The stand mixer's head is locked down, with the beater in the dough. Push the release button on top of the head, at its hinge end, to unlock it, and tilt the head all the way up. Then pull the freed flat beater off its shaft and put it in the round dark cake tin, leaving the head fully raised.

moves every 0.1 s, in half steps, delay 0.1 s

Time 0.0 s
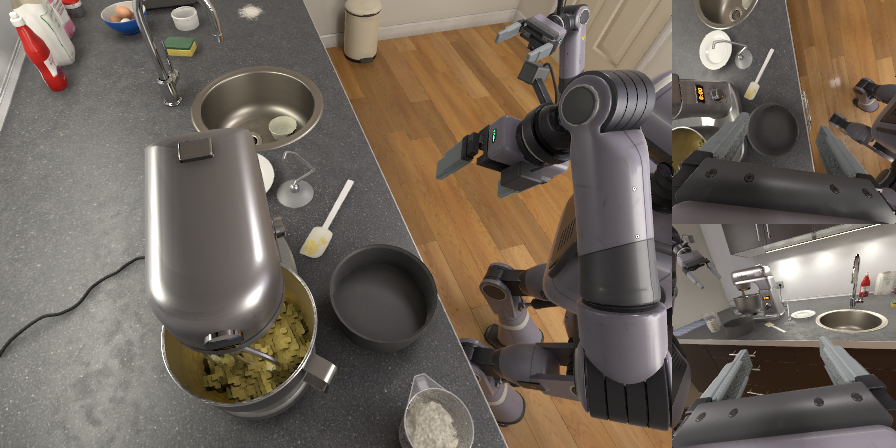C555 R614640485415511448447497585094e683695484 L553609348474590535595530492094e579608276

hold
R500496500 L500496500
R500488500e500488500 L500488500e500488500
R500476500e500476500 L500476500e500476500
R500464500e500464500 L500464500e500464500
R500454500e500456502 L500454500e500458502
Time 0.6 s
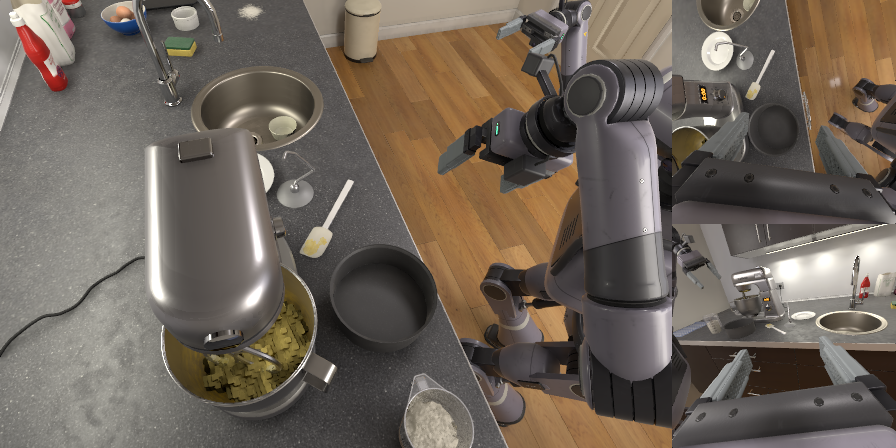C555 R614636485415511448447497585094e683692484 L553606348474590535595530492094e579606276

R500448500e500450504 L500448500e502452504
R500450500e500452502 L500450500e502454504
R500454500e500454502 L500454500e500456502
R500458500e500458500 L500458500e500458500
R500462500e500460498 L500462500e500460498
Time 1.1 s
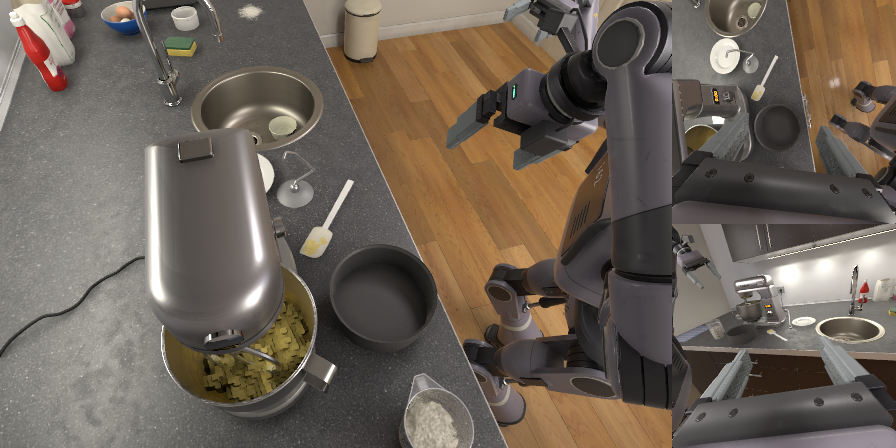C555 R614623485415511448447497585094e683680485 L553593348474590535595530492094e579594277

R500460500e500460498 L500460500e500458498
R500458500e500458500 L500458500e500458500
R500460500e500460500 L500460500e500460500
R500460500e500460500 L500460500e500460500
R500458500e500458500 L500458500e500458500
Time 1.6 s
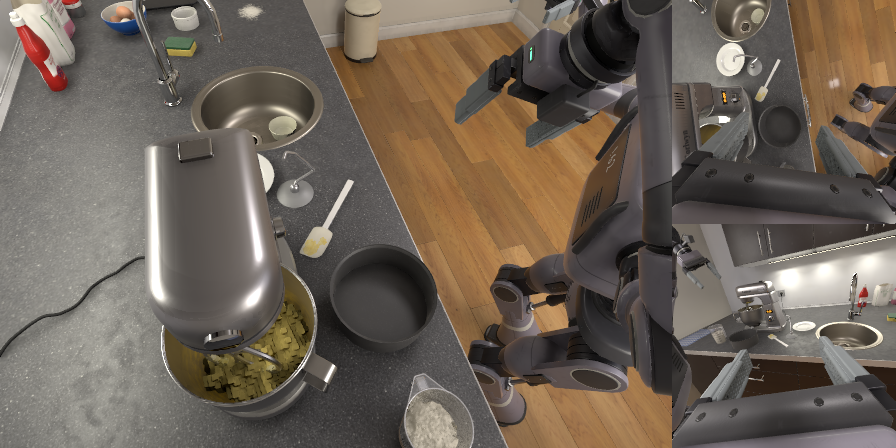C555 R614613485415511448447497585094e683669485 L553582348474590535595530492094e579583277

R500458500e500458500 L500458500e500458500
R500460500e500460498 L500462500e500460498
R500460500e500458500 L500460500e500458500
R500458500e500458500 L500458500e500458500
R500458500e500458500 L500458500e500458500
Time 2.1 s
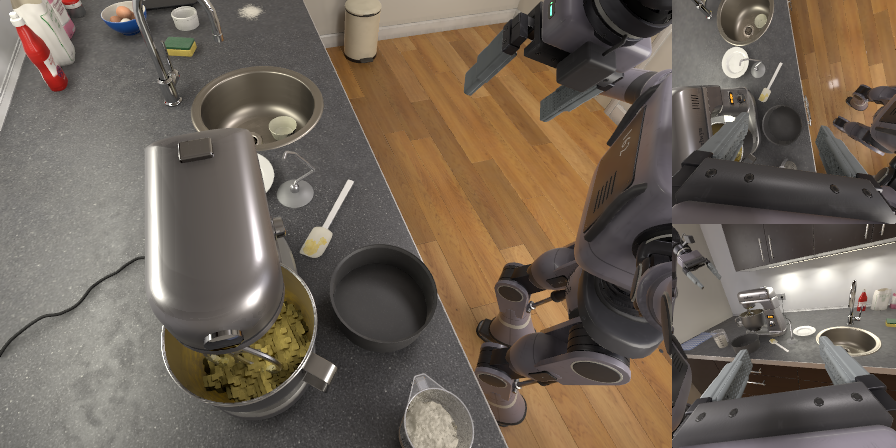C555 R614602485415511448447497585094e683659485 L552571348474590535595530492094e579572277

R500464500e500464498 L500464500e498460496
R500476500e501472494 L500474500e497468494
R500488500 L500488500e499482494
hold
hold
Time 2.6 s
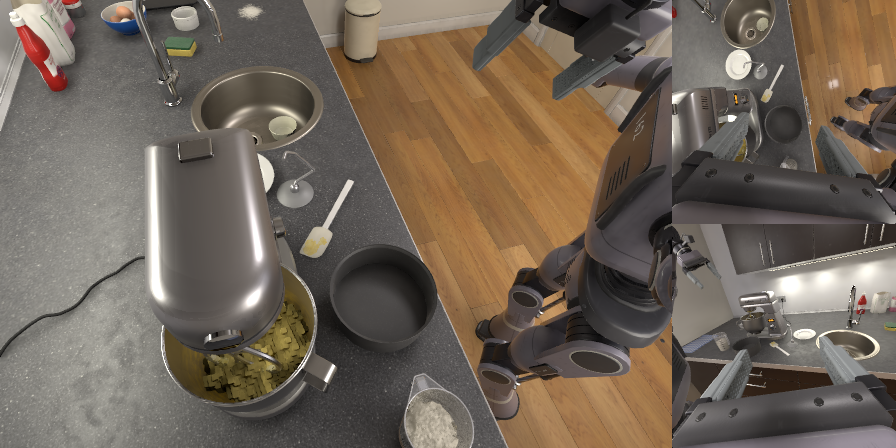C555 R614595485415511448447497585094e683650484 L553565348474590535595530492094e579563276

hold
hold
L476502497504484502492
L448506494508468503477
L419510491513450506500
L401514489517440506462
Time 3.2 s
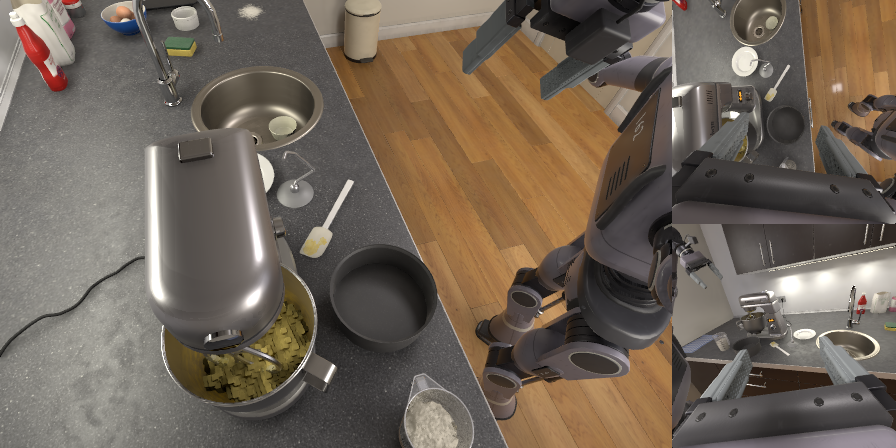C555 R614595485415511448447497585094e683650484 L548565348469589534595532503094e578564276

L393516488523434509500
L393518488527434511484
L393520488529436511500e480522498
L395520486531438511485
L395522488535440514500
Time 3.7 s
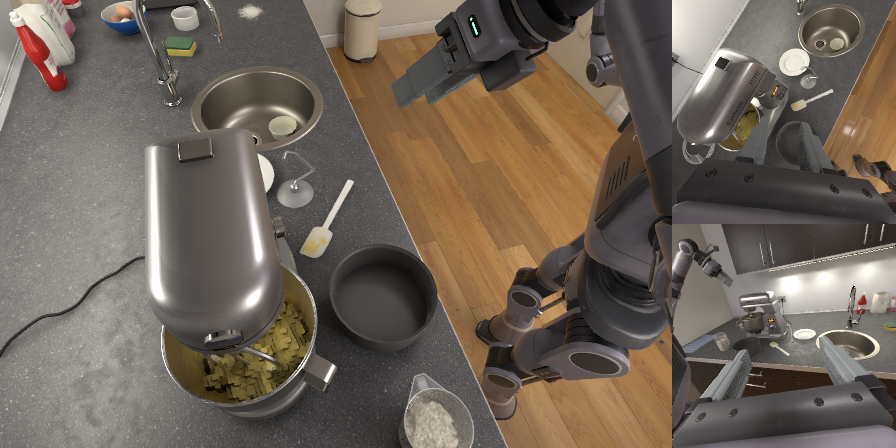C555 R614595485415511448447497585094e683650484 L521570345446579528574530560040e575568275

L397524489538442516489
L399526489542444517500
L399528487544446517500
L403528487544450517500
L411526490542456517500
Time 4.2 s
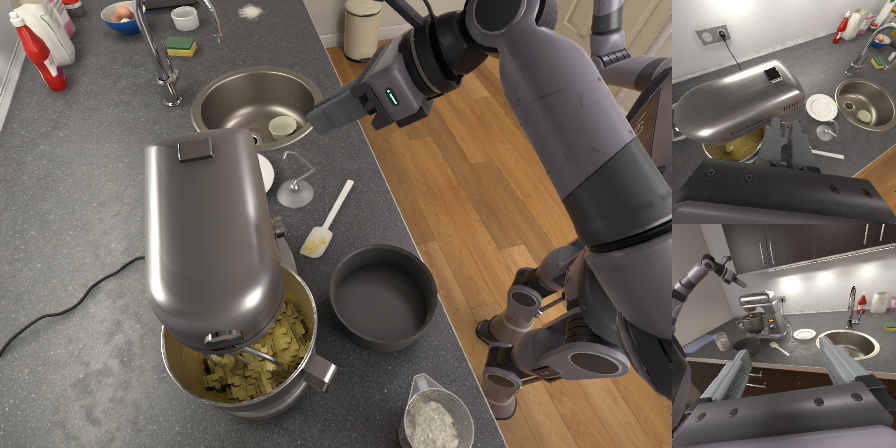C555 R614595485415511448447497585094e683650484 L493576341424563519530508595014e569573276

L428522492534466516500e485510510
L448516494527476513500
L474506497515488508500
hold
L500498500
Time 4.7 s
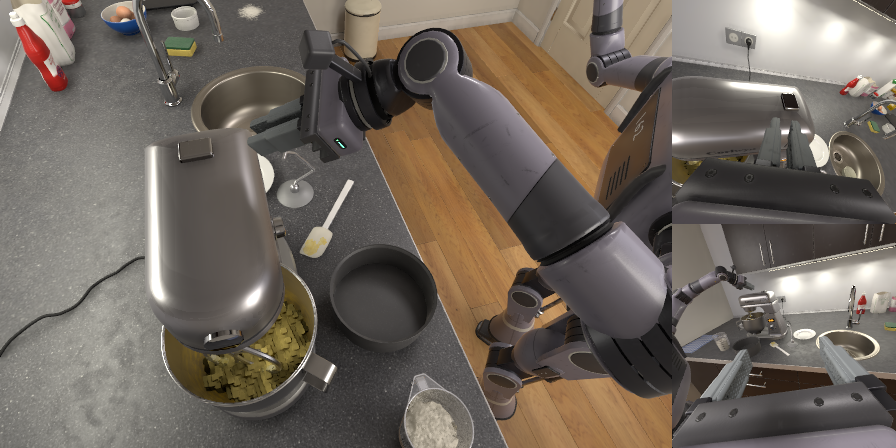C555 R614595486415511448447497585094e683650484 L477581339414549512504483598014e566576278

hold
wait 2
L474504501
L445506502
L425510504
L423512502
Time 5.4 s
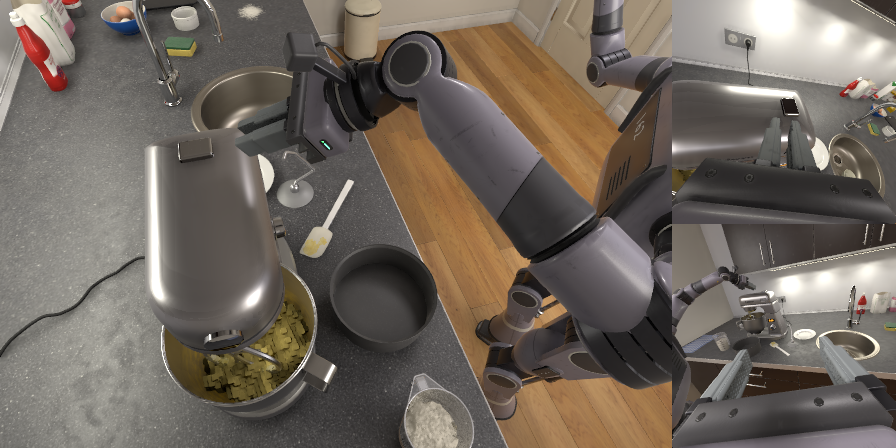C555 R614595485415511448447497585094e683650484 L472582339414549512504483598014e564577281

L436516501
L454524501
L476528501
L492528501
L500528500
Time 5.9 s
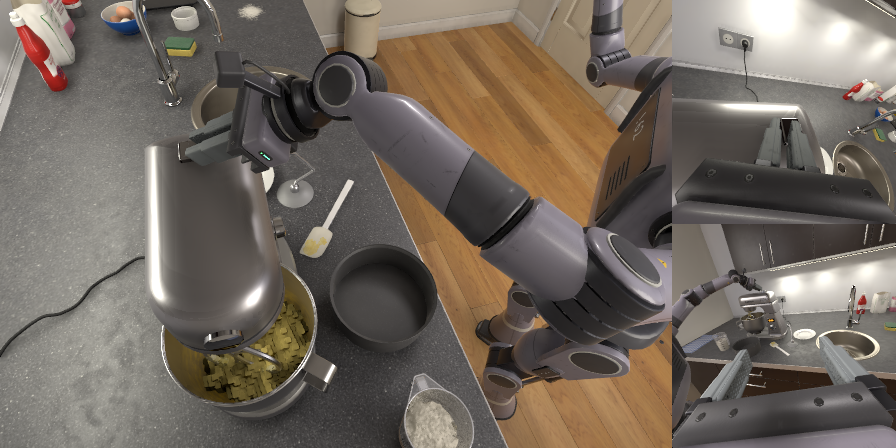C555 R614595486415511448447497585094e683650484 L457587340414549512504483598014e559580289

L502534498
L498532498
L496528498
hold
hold
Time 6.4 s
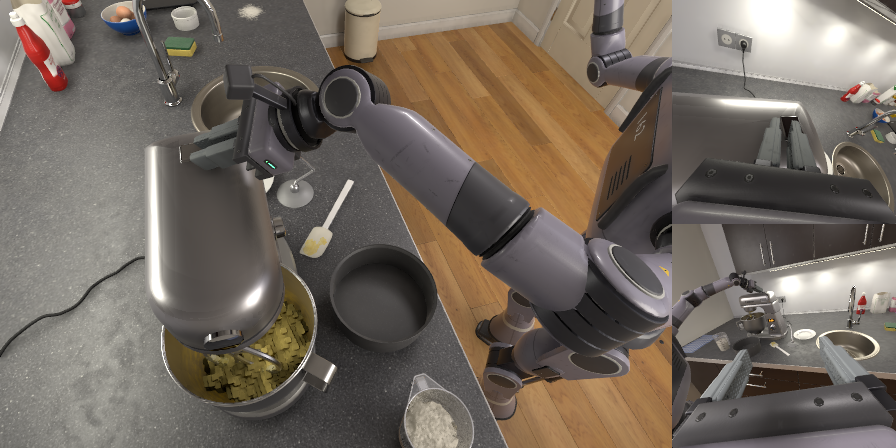C555 R615595485415510448447497585094e683650484 L458589340412547513505481598014e559581287

L491528507
L488526517495498493500
L485526528491498493500
L484524532487498492500
L485520543483500494500
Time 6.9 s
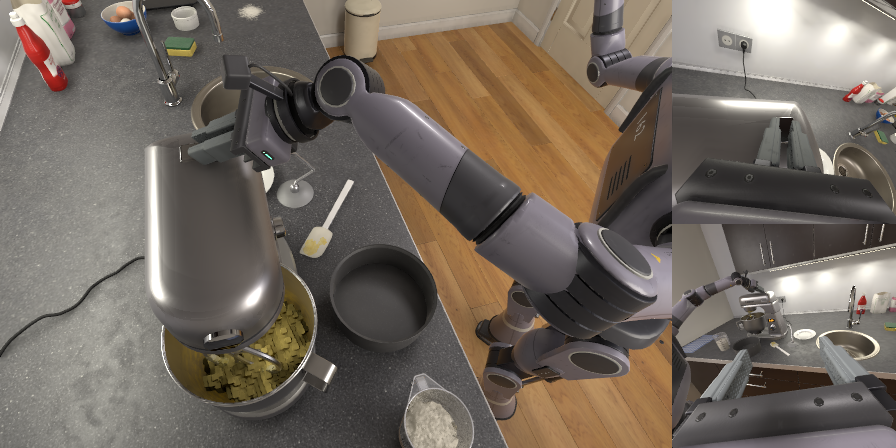C555 R615595485415510448447497585094e683650484 L456589343413547510503485599015e558580291

L484516557476502497500
L482516568473502503500
L482516570471502507500
L482520568471502509500
L485526567471502511500
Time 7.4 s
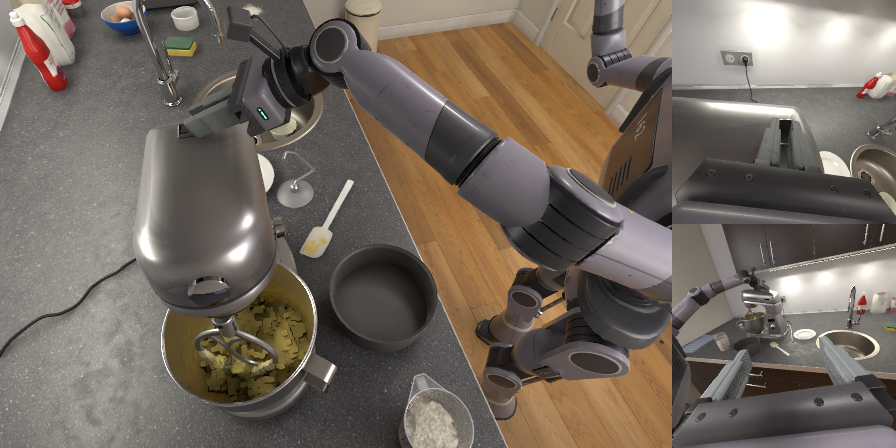C555 R615595485415511448447497585094e683650484 L453587355410544499501506600015e556579308

L485530567473502511500
L485532565473504509500
L485536559473506507500
L488536551475506505500
L489536543479504504500
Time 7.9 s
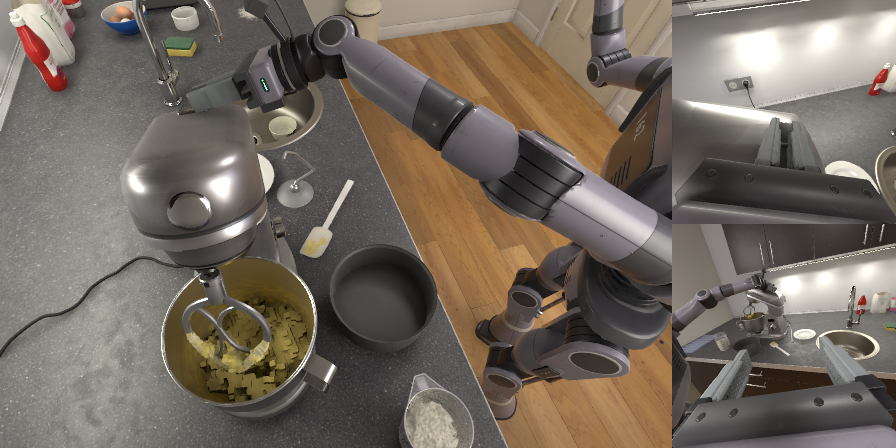C555 R615595485415511448447497585094e683650484 L450590369405530491501530595015e556584326

L492534535484502502500
L493532527486502500500
L494530521488502499500
L497526512492502495500
hold
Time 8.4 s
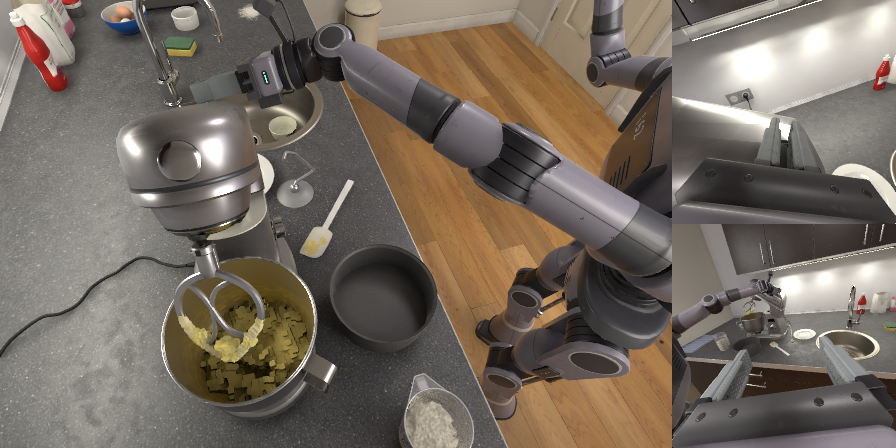C555 R614595486415511448447497585094e683650484 L448593377403523490501542591015e557591338

hold
hold
hold
L506498497500500500500
L516480504500500504500
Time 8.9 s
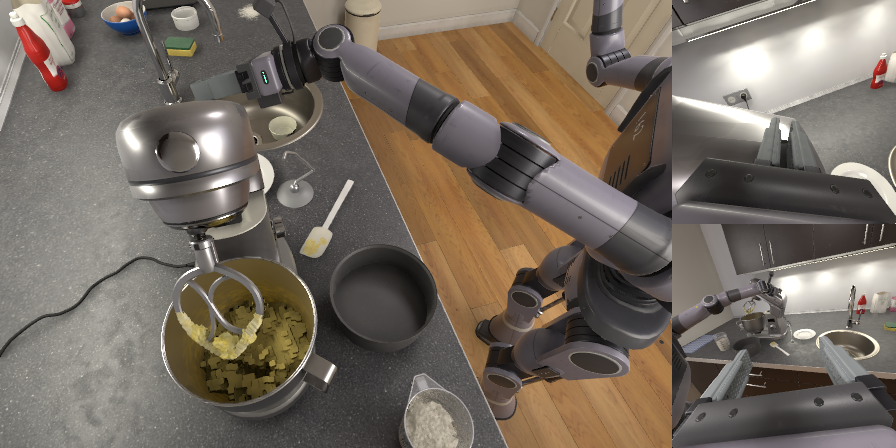C555 R614595486415511448447497585094e683650484 L448593378403524491502542591015e557591338

L541470509500500500500e501460470
L565464511499498494503
L580472501499502492503
L584490487499504492505
L588502468499508490500
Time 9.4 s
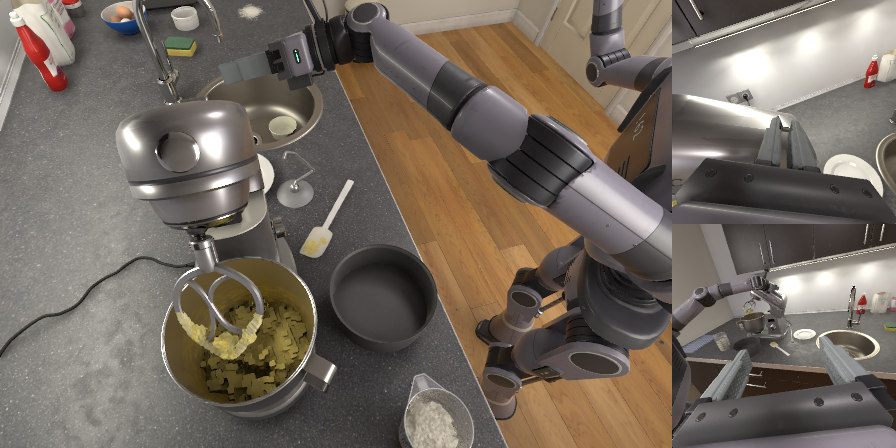C555 R614595486415511448447497585094e683650484 L462587380404525492504543590014e558580329

L591508456497510488507
L585510439498514486500
L569514423498516484503
L549514407496518481500
L531514399496518481500
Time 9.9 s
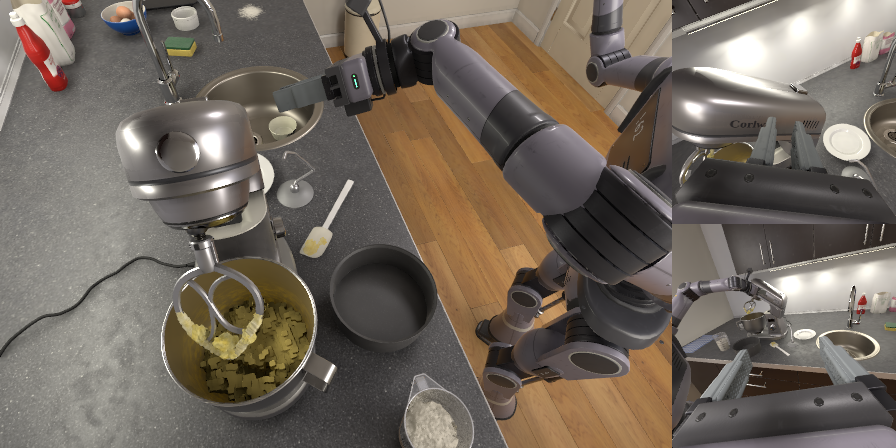C555 R614595486416511448447497585094e683650484 L483589365407536503519544588024e562571300

L524514396496518481500
L521514398496518481505e521556388
L522514396496518481500e522568396
L522514396496518481500
L513514397496518481500
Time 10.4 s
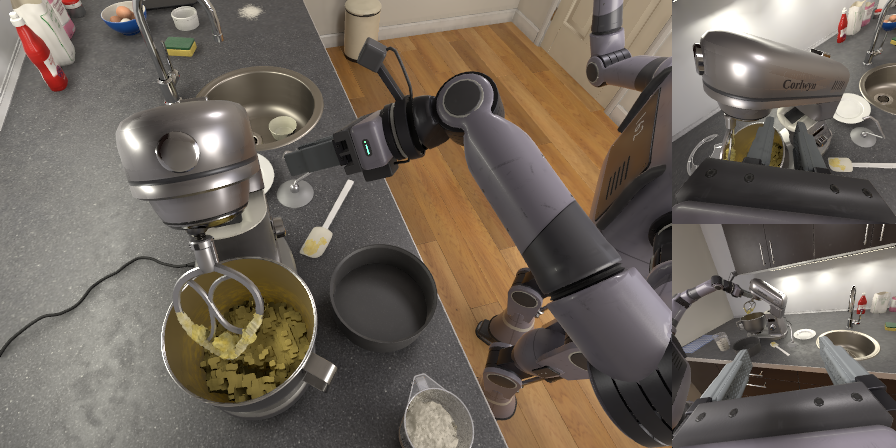C555 R614595485416511448447497585094e683650484 L489592338415550516540542581029e568582269

L503512402496520481503
L478512409496520481500
L452514422494520481500
L430512442494518483500
L416510462495516487500
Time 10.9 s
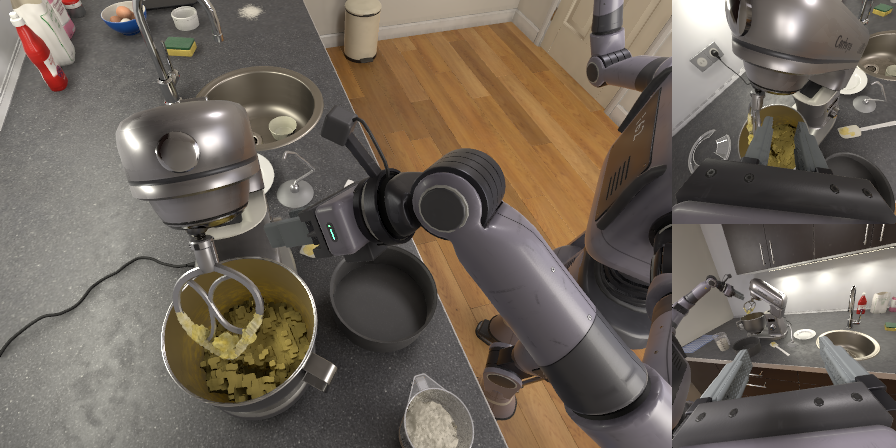C555 R614595485415511448447497585094e683650484 L484595314429564528560536571032e573594257

L420506479497512490500
L429506486497508492500
L455504493498506496500
L480500498
L496498500
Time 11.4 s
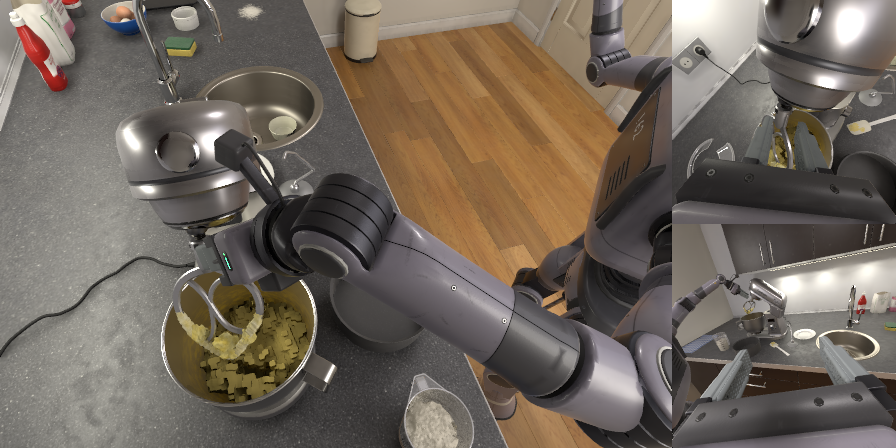C555 R614595486415511448447497585094e683650484 L467597309437570534569532565032e565588269

hold
hold
L491508505498498500500
L479518512494496497500
L468526519493496493500
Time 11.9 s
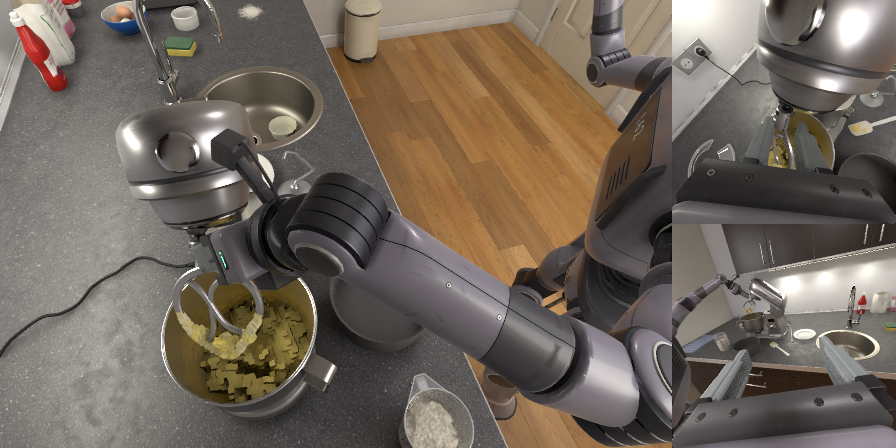C555 R614595485415511448447497585094e683650484 L466597310436570532569533565032e564588270

L466526520493498493500
L472516519
L484502516498498500500
L493494511
L497494508500500500500
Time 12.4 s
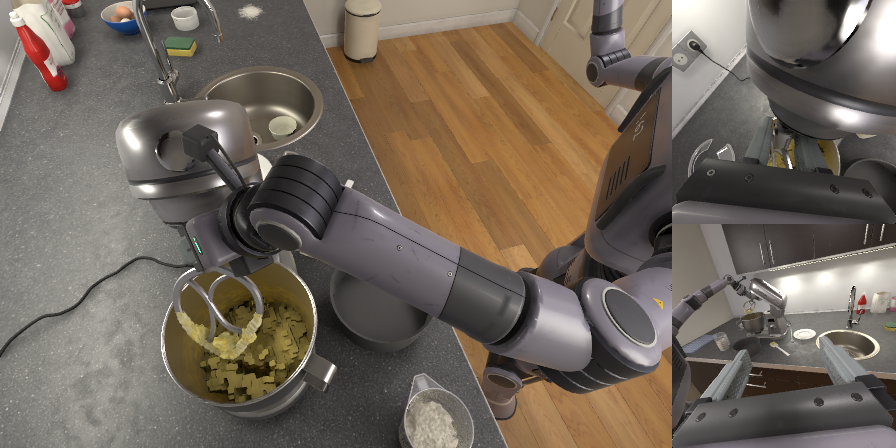C555 R614595485415511448447497585094e683650484 L460602314438574528569533565032e559587281

L497496508500500500468
hold
hold
hold
hold
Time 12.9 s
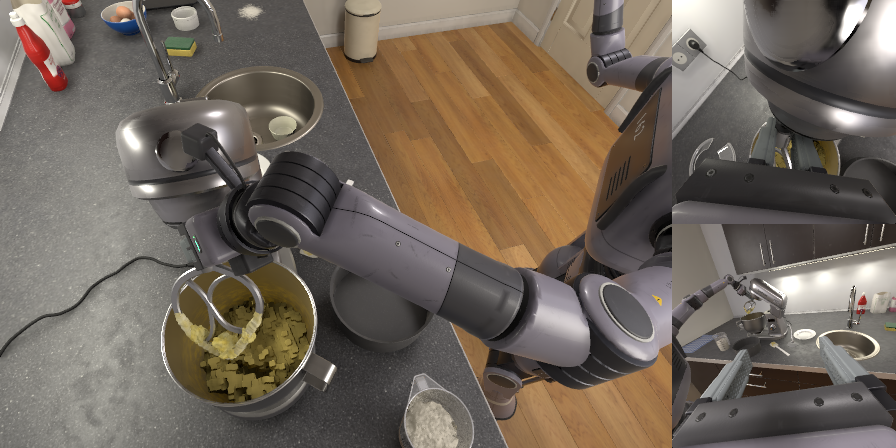C555 R614595485415511448447497585094e683650484 L460602314439575527569533564024e558586282

L497492506500498498500
L495494506493496493500
L495494506489492491500
L498494504487490489500
L498494504487488491500
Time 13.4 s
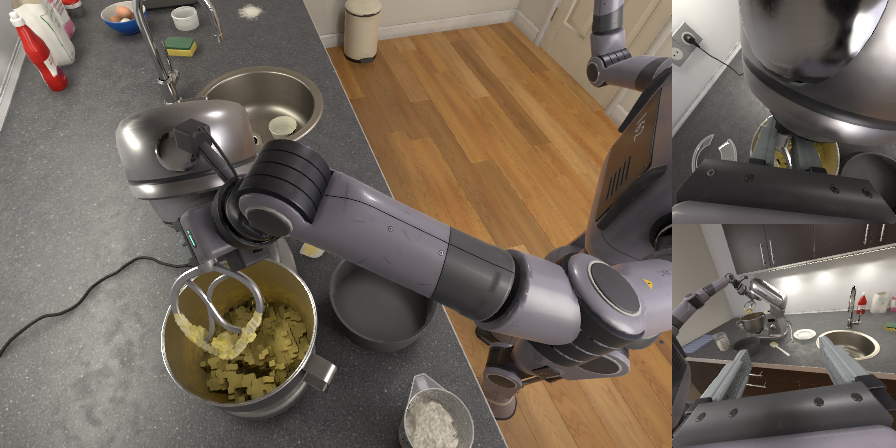C555 R614595485415511448447497585094e683650484 L460602314443579523570532563023e557585287

hold
L495496506
L496504502504498504500
L498512496507500509500
L503518490509502509500e519506440
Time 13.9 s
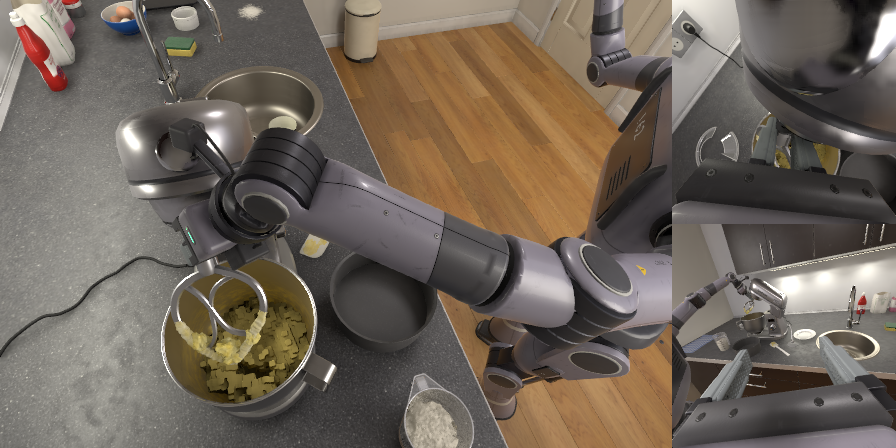C555 R614595486415511448447497585094e683650484 L460603313444580520569533565023e556585290

L506526483507504507500e514510447
L506526483
L505518489
L503506494
hold
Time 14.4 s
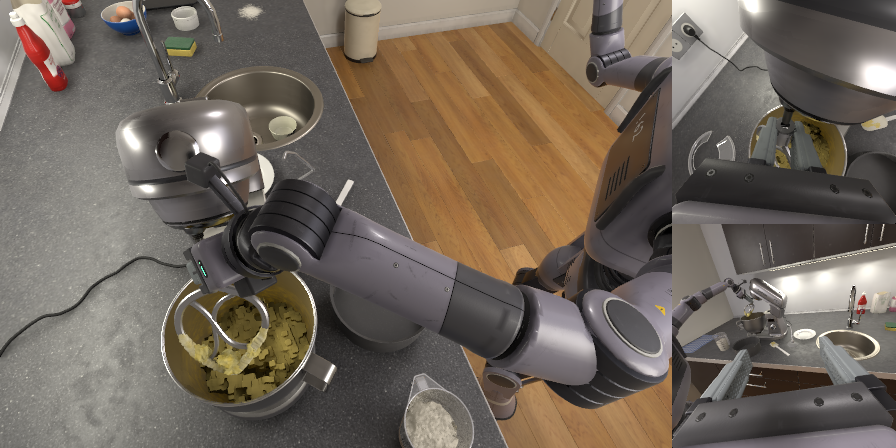C555 R614595485416511448447497585094e683650484 L460608310441577524569533565023e559588278

hold
L502500496500498502500
L510508485501492506500
L519518472503484508500
L526528463505478513500
L531532459506474515500e538542426
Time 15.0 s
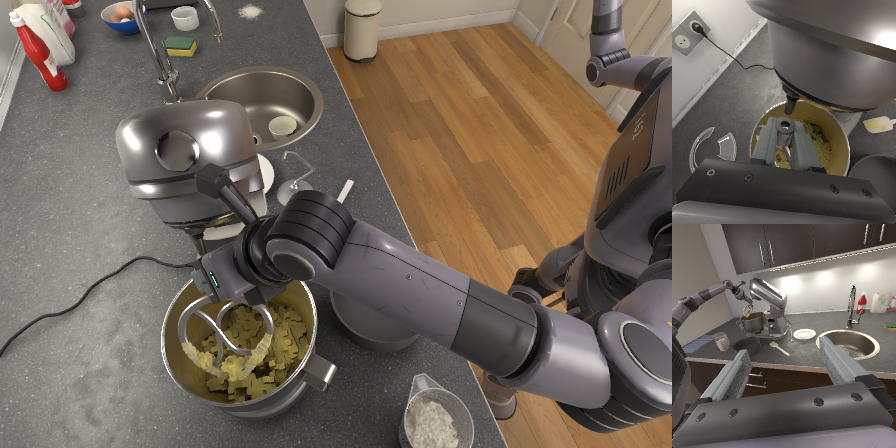C555 R614595486415511448447497585094e683650484 L462610307437574521564534569023e563589271

L528528465505478513500e531546441
L521520472505482511500
L513520477505482507500
L506522481506482505500
L494522481504488500500
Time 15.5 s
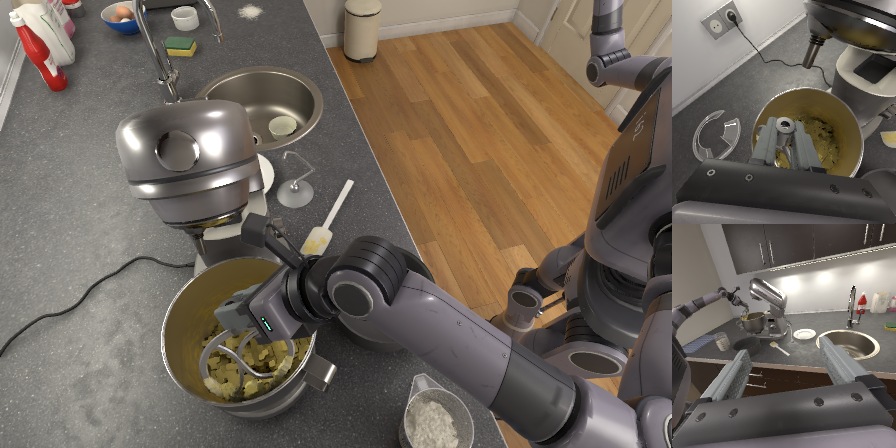C555 R614595486415511448447497585094e683650484 L468617299426566512545536582023e570599258

L482518482502496500500
L474506483502500500500
L473494487504500502500
L483476486504500502500
L493462487503500506500
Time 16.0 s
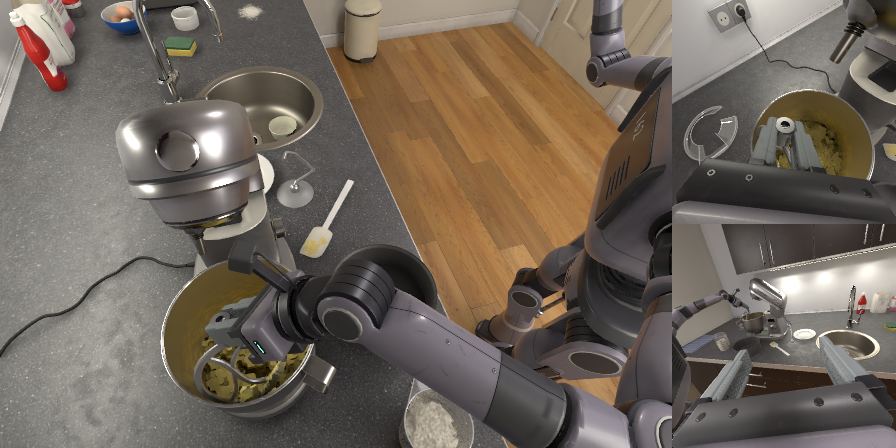C555 R614595486415511448447497585094e683650484 L464620295425565514541529586023e570600258

L502454484501500506500
L508454485500498504500
L514454485500498504500
L519456490500500504500
L521474506498510502500
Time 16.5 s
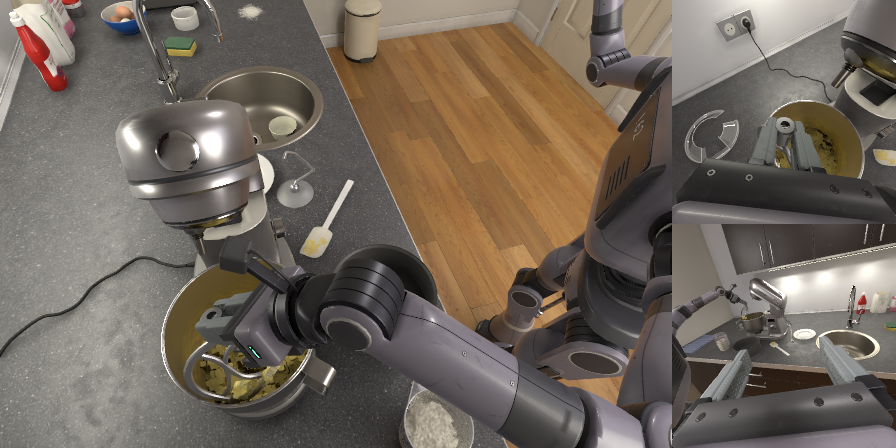C555 R614595486415511448447497585094e683650484 L465610293423562517540526588023e571599257

L517488530496520502500
L515496548496530502500
L518500554494534499500
L520500555494536499500
L522500557496536500500e497490506
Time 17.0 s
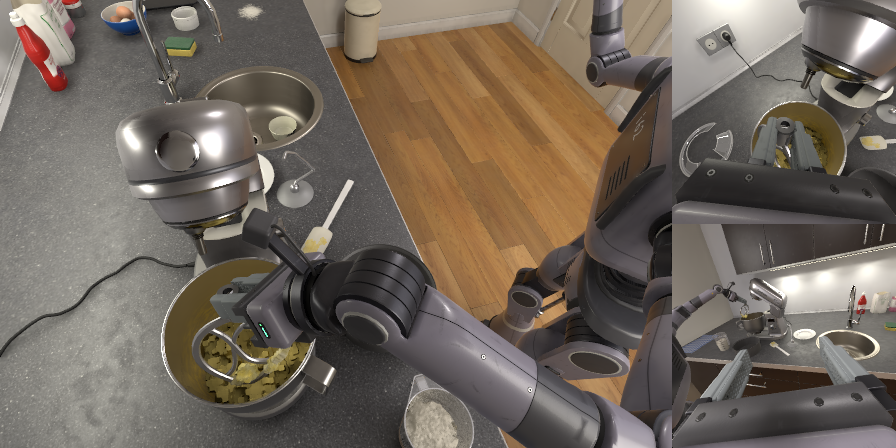C555 R614595485415511448447497585094e683650484 L470607300427562529555529578023e571600256

L520500555496536502500
L520500553494536501500
L522500553494536499500
L522500555494536499500
L522500553496536502500
